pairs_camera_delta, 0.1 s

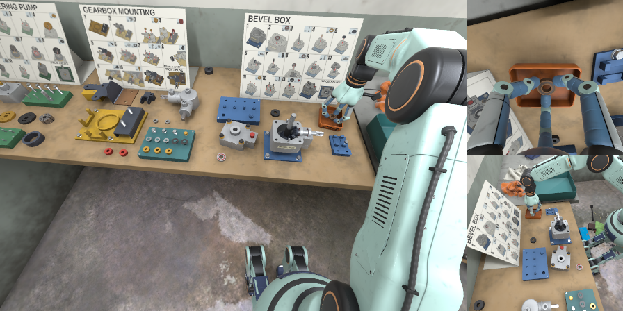R 394 -158 728, 0 53 85, -72 59 -37, 26, tips 0 -19 146, 20 11 146, -18 12 146. Camera 560, 0 -53 -85

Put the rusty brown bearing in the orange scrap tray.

position x=+0 y=+6 z=+8 rotation rx=+0.1 ry=+0.0 rz=+0.0 grip=-15 thumb thumb_x=+0 thumb_y=+9 thumb_z=-4 index index_x=-14 index_y=-6 index_z=-6 middle middle_x=+13 middle_y=-8 middle_z=-6
